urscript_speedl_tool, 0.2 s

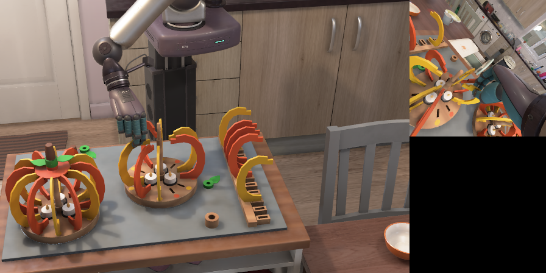R -168 889 1315, 3 99 -13, 49 -13 -86, 2, tips 15 41 124, 21 57 124, 3 58 127, -10 40 66, -22 39 59. Base. Camera 1076, 1 56 83, 100 -1 0

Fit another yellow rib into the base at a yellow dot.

speedl(in_tool([0.005, -0.006, 0.031, 0.00, 0.00, 0.00]), a=5)
rq_move(255)
set_thumb([0.000, 0.000, 0.000])
set_index([0.000, 0.000, 0.000])
set_middle([0.000, 0.000, 0.000])
set_ring([0.000, 0.000, 0.000])
set_little([0.000, 0.000, 0.000])
set_base([0.000, 0.000, 0.00])
